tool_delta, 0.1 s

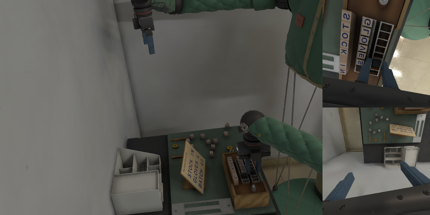R -107 434 1211, 0 100 0, 22 0 -98, 110. L 230 856 919, 0 100 0, 100 0 3, 25. Camera 961, -7 51 86, 99 13 0

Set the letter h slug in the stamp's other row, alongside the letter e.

R501500500500500500500 L500500495500500500500
